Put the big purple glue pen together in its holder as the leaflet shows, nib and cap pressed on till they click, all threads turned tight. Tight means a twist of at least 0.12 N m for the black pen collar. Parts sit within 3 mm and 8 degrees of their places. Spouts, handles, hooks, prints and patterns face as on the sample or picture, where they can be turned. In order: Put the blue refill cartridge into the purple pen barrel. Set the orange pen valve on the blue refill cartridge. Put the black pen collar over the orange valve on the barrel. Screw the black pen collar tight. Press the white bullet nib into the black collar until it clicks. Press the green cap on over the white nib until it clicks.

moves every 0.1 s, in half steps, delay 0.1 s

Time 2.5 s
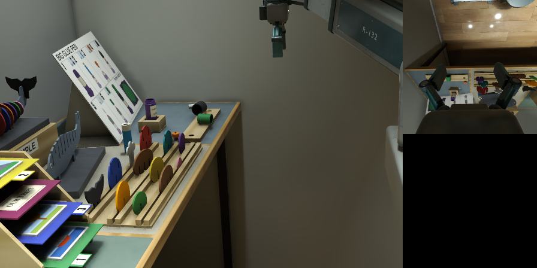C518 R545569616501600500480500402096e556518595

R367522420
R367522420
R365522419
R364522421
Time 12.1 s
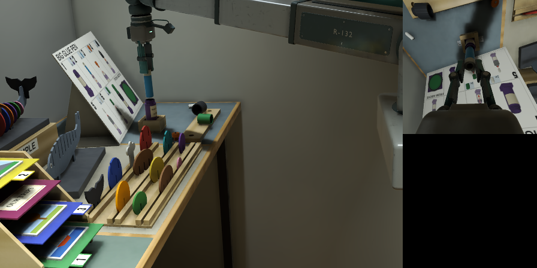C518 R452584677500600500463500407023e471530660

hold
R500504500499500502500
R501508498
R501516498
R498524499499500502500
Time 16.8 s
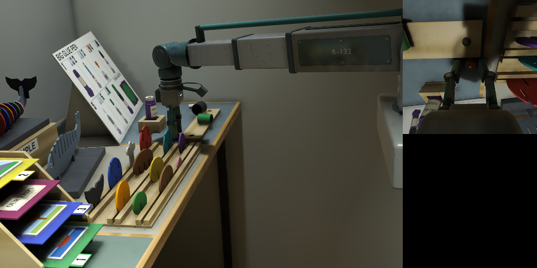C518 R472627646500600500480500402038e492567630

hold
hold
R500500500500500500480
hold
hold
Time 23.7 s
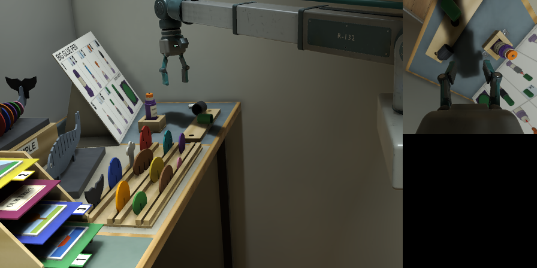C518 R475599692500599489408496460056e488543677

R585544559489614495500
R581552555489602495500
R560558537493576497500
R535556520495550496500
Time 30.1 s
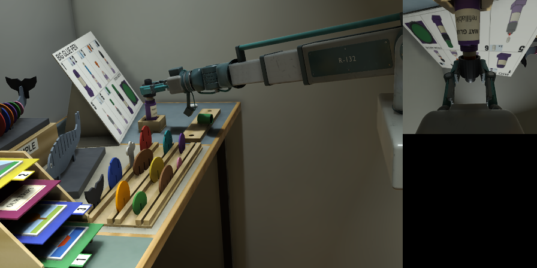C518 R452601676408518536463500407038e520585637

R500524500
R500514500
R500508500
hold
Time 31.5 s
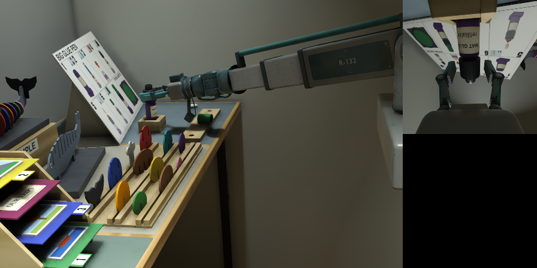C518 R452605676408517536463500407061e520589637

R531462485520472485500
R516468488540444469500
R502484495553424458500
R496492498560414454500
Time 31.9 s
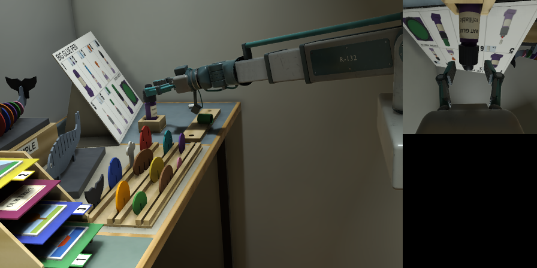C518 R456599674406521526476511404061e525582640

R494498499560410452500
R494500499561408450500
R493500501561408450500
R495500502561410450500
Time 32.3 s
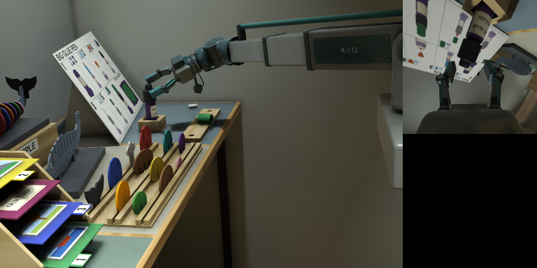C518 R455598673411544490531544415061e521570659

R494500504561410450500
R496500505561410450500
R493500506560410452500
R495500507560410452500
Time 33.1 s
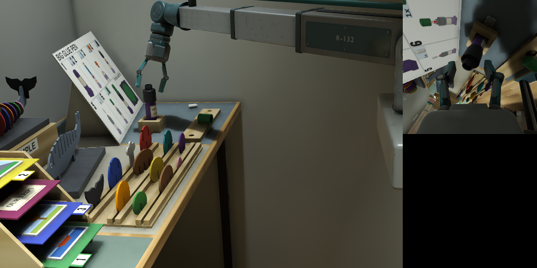C518 R454598675472593477593532517061e484545668

R492528508537448470500
R496540505
R499536502507490494500
R500522500
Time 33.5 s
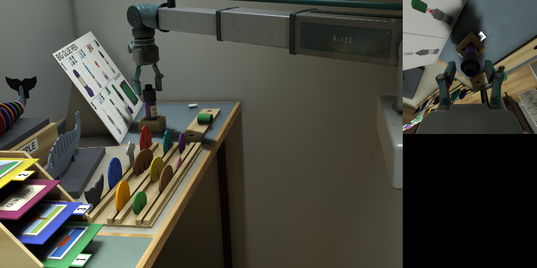C518 R452602676499600499581501559061e471546660

hold
hold
hold
R500500500500500500474
hold
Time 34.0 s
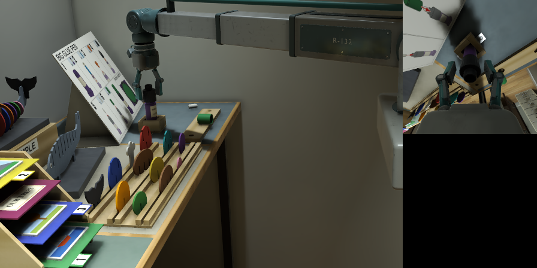C518 R452605676500600500580500560061e471548659

hold
hold
hold
hold
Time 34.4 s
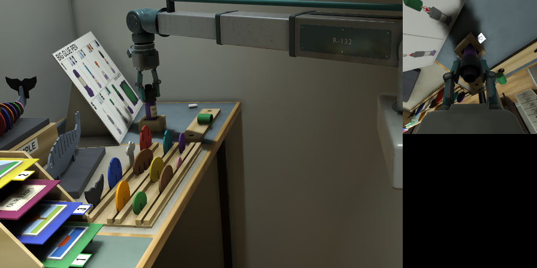C518 R452605676500600500580500560040e471548659

R500500500500508500500
R500500500500544500494
R500500500500586500500
R500500500500618500500
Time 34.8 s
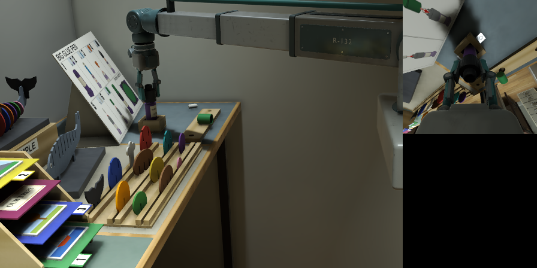C518 R452605676500600500584500554039e471548659

R500500500500632500500
R500500500500636500500
R500500500500636500500
R498500499499636502500
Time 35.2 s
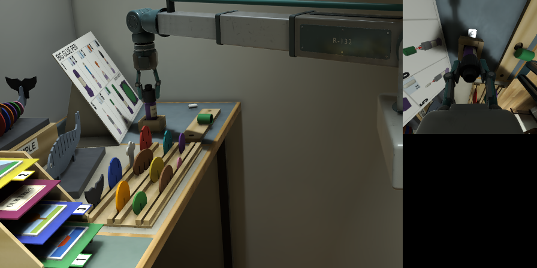C518 R452605676500600500599500487039e471548659

R498500499499636502500
R500500500499636502500
R500500500500636500500
R500500500500638500500
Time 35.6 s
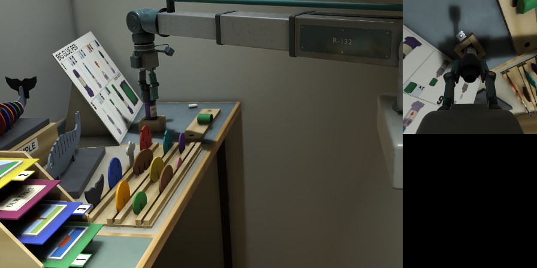C518 R452605676500600500560501420039e471548659

R500500500500638500500
R500502500499638502500
R500502500499636502500
R500500500499636502500
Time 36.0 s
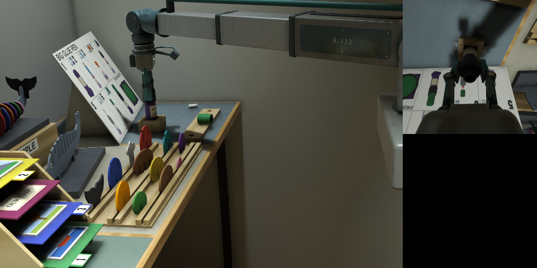C518 R452605676500600501486501401039e471548659

R497500501499636502500
R497500501500638500500
R497500501500638500500
R500502500499636502500
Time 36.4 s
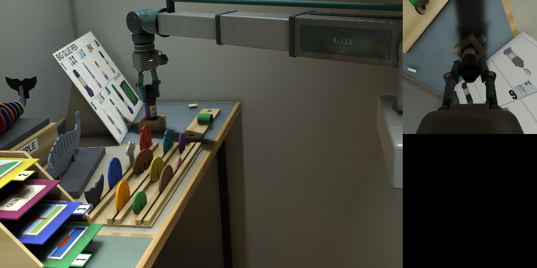C518 R452605676500600501420500440039e471548659

R500502500499636502500
R500502500499636502500
R500500500499638502500
R500502500499638502500
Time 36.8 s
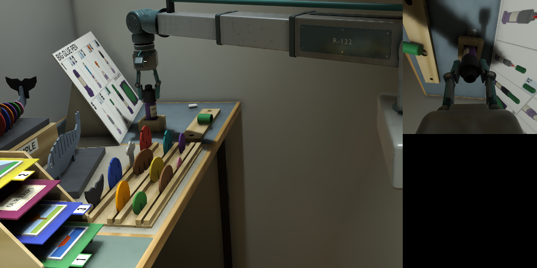C518 R452605676500600500401500515039e471549659

R500502500499636502500
R500502500499636502500
R500502500500636500500
R500502500500638500500
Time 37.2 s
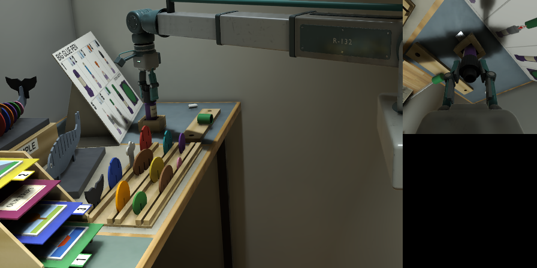C518 R452605676500600500441500581039e471549659

R500500500500638500500
R500500500500638500500
R500500500500630500500
R500500500500592500500
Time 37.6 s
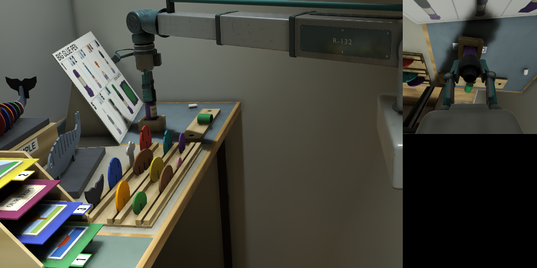C518 R452605676500600500507500600039e471549659

R500500500500550500500
hold
hold
hold
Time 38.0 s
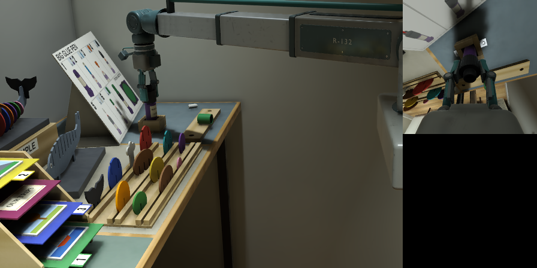C518 R452605676500600500554500584039e471549659

hold
R500500500500500500514
hold
hold
hold
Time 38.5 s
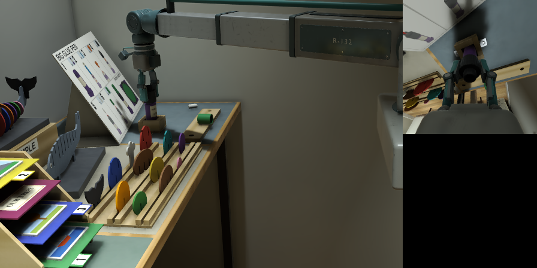C518 R452605676500600500555500584045e471549659

hold
hold
R500500500500476500500
R500500500500434500500
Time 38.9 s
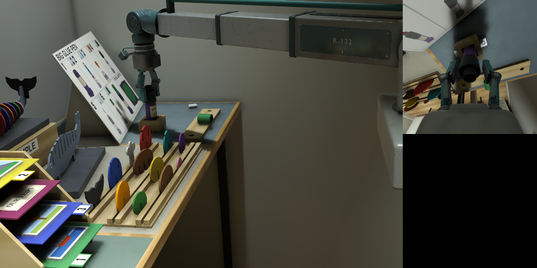C518 R452605676500600500554500584053e471549659

R500500500500396500500
R500500500500374500500
R500500500502366501500
R500500500502364501500
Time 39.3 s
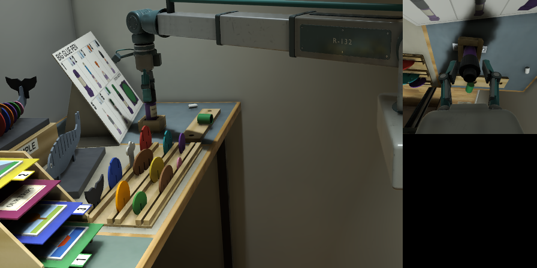C518 R452605676500600500500500600053e471549659

R500500500500362500500
R498500499500362500500
R498500499500362500500
R500500500500362500500
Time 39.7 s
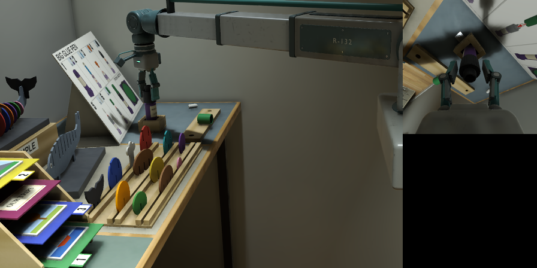C518 R452605676500600500429500570053e471549659

R500500500500364500500
R500500500500364500500
R500500500500364500500
R500500500500362500500
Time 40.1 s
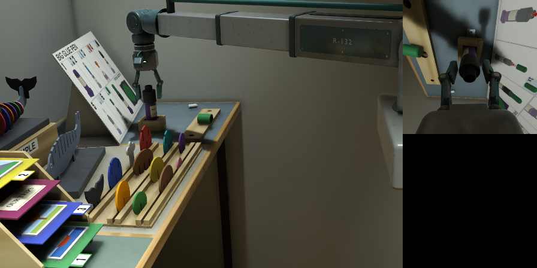C518 R452605676499600500400499508053e471549659

R500500500500362500500
R500500500502362501500
R500500500502362501500
R500500500502364501500
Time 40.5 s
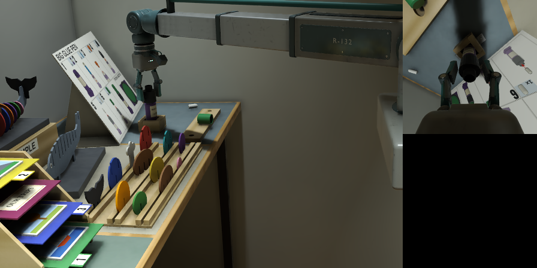C518 R452605676499600500431499427053e471549659

R500500500501364498500
R500500500501364498500
R500500500501362498500
R500500500500362500500
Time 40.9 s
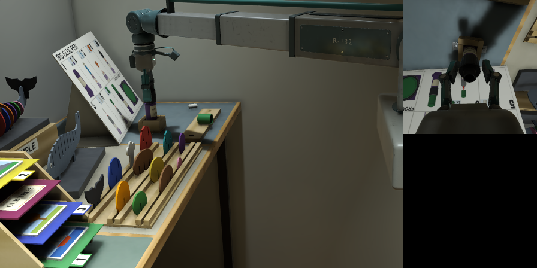C518 R452605676500600500503500400053e471549659

R500500500500362500500
R500500500500362500500
R500500500500364500500
R500500500500364500500
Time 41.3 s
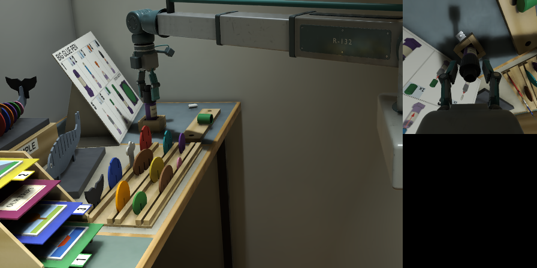C518 R452605676500600500574500432053e471549659

R500500500500364500500
R500500500500362500500
R500500500500362500500
R500500500500362500500
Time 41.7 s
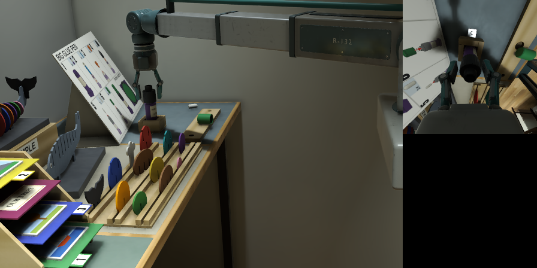C518 R452605676500600500600500505053e471549659

R500500500500386500500
R500500500500428500500
hold
hold
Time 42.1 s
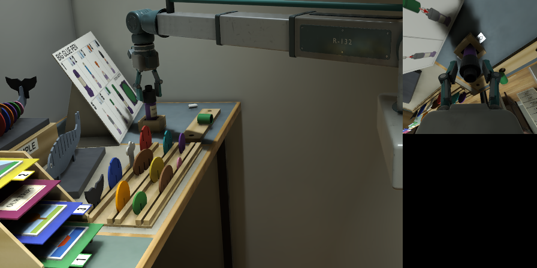C518 R452605676500600500580500560053e470549659

hold
hold
R500500500500500500481
hold
hold
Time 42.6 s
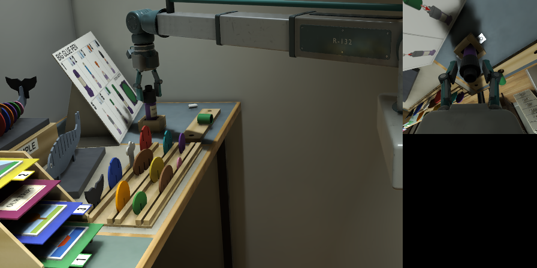C518 R452605676500600500579500562053e470549659

hold
hold
hold
R500500500500508500500
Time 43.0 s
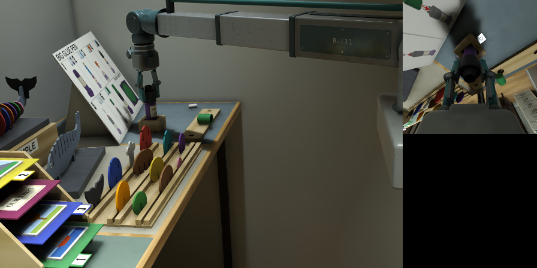C518 R452605676500600500579500562039e471549659

R500500500500544500494
R500500500500586500500
R500500500500618500500
R500500500500632500500
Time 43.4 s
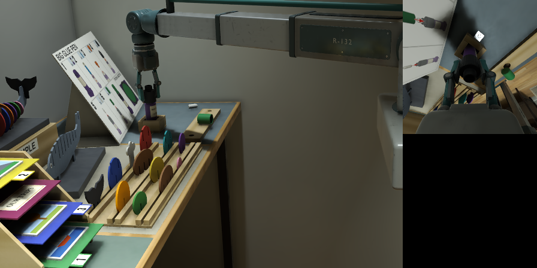C518 R452605676500600500593500536039e471549659

R500500500500636500500
R500500500500638500500
R500500500500638500500
R500500500500638500500
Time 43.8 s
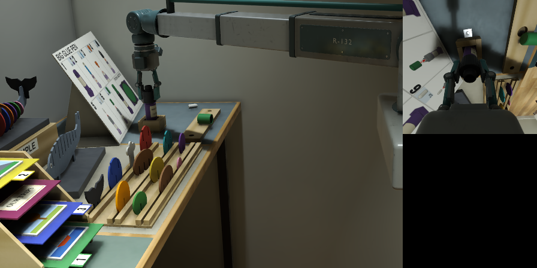C518 R452605676500600500592500460039e471549659

R500500500500636500500
R500500500500636500500
R498500499500636500500
R498500499500638500500
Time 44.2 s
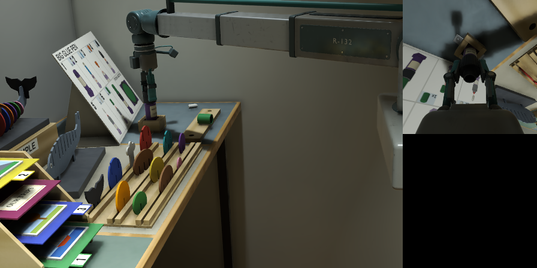C518 R452605676500600500536500407039e471549659

R498500499500638500500
R500502500499638502500
R500502500499638502500
R500502500499638502500
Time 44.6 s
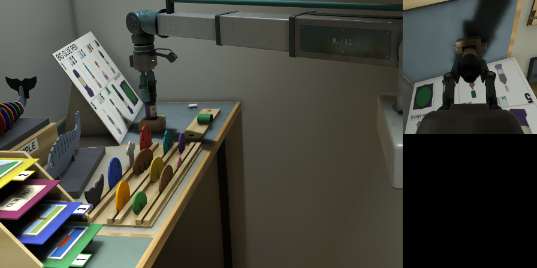C518 R452605676500600500458500409039e470549659

R500500500500636500500
R498500499500636500500
R498500499499636502500
R500502500499638502500
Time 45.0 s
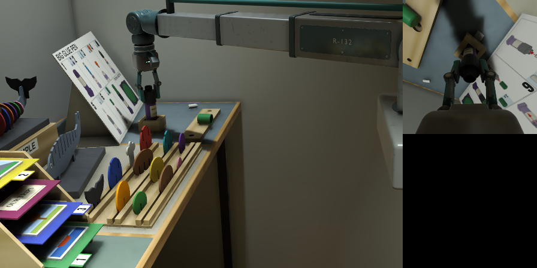C518 R452606676500600500406500466039e471549659

R500500500499638502500
R500500500500638500500
R500500500500638500500
R500500500500636500500
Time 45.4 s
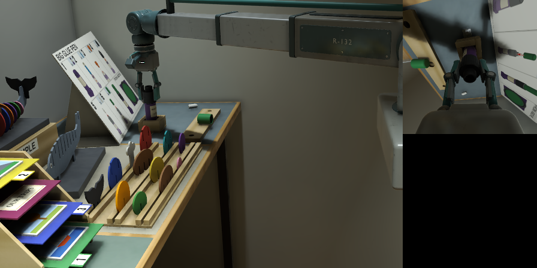C518 R452606676500600500410500543039e471549659

R500500500499636502500
R500500500499638502500
R500500500500638500500
R500500500500638500500
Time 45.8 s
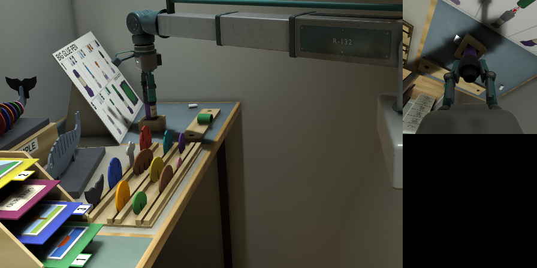C518 R452606676500600500467500595039e471549659

R500500500500636500500
R500500500500630500500
R500500500500594500500
hold
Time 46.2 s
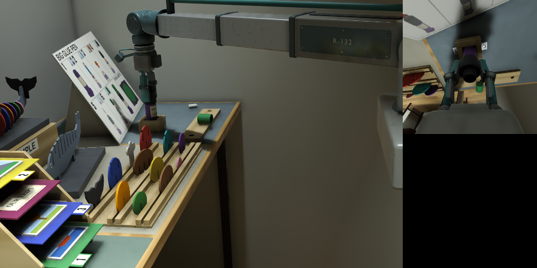C518 R452606676500600500542500591039e471549659

hold
hold
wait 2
R500500500500500500514
hold
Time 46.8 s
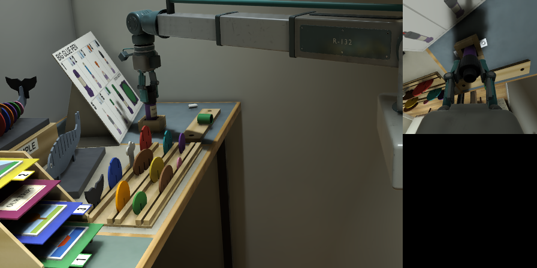C518 R452606676500600500554500584039e471549659

hold
hold
hold
hold
